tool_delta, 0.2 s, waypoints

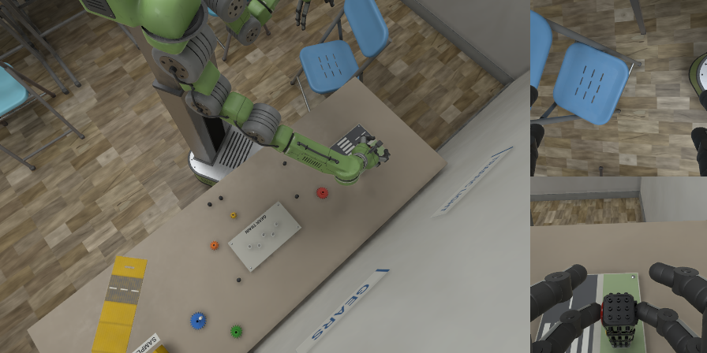R 436 1015 423, 64 55 54, 64 1 -77, 50, tips 18 -33 146, 18 33 146, -18 21 145, -18 -22 145. L 224 951 988, 33 94 -6, -78 23 -58, 126, tips 18 74 147, 18 -74 147, -18 -74 147, -18 74 147. Base. Camera 1163, 2 96 29, 100 -2 0

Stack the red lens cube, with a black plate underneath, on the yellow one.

R496499503500500500501t500500500i500500500m500481493r500519493 L500500500500500500500
